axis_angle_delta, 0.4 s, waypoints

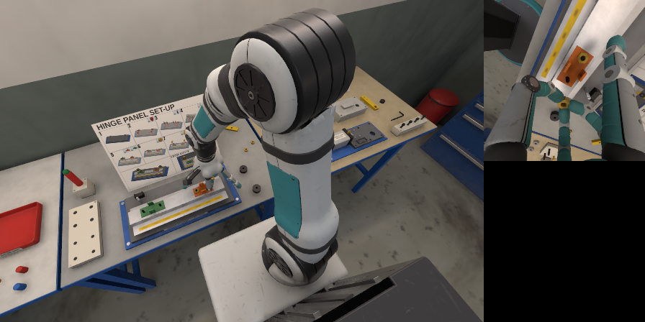R 417 103 120, 0 -1 -100, 92 -39 0, 14, tips 0 -16 132, 97 -32 142, 8 11 132, -9 12 132, -101 -34 139. Base. Head -23 55. Camera 7 159 818, 52 -23 -82, -40 -92 0

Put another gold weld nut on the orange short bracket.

position: -0.5 2.0 -1.8; rotation: 0.09 0.03 1.00 5.4; gripper: 0.0; thumb: 0.0 0.3 -0.2; index: 0.5 -0.2 -0.4; middle: -0.2 -0.2 -0.2; ring: 0.2 -0.3 -0.2; little: 0.0 0.0 0.0
base: 0.0 0.0 0.0
